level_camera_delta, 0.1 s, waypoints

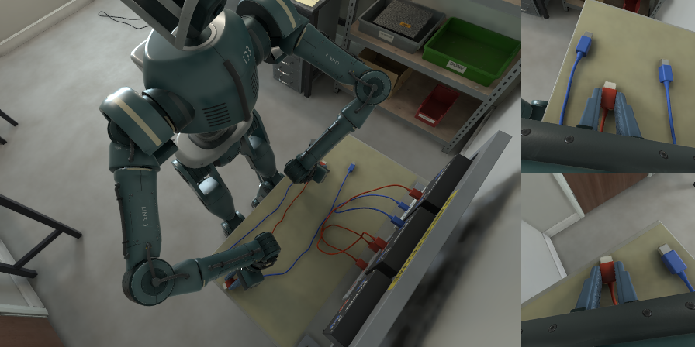R -168 927 130, -57 77 -30, -47 0 89, 20. L 134 928 518, 45 75 49, 75 -2 -66, 20. Base. Camera 945, -7 88 47, 100 8 0

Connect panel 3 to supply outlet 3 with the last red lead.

R498489503500500500490 L496489499500500500490 B500500500
